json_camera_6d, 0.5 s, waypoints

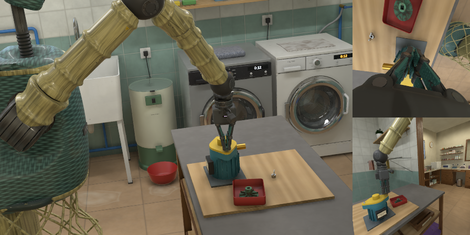R 182 95 1824, 9 93 36, -100 8 5, 3. Camera 934, -9 -93 -36
{"arm": {"position": [0.182, 0.095, 1.824], "rotation": [-0.016, 0.364, -0.931, -0.995, 0.083, 0.049], "gripper": 0.003}}

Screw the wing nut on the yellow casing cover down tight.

{"arm": {"position": [0.180, 0.094, 1.824], "rotation": [-0.003, 0.363, -0.932, -0.996, 0.083, 0.036], "gripper": 0.029}}
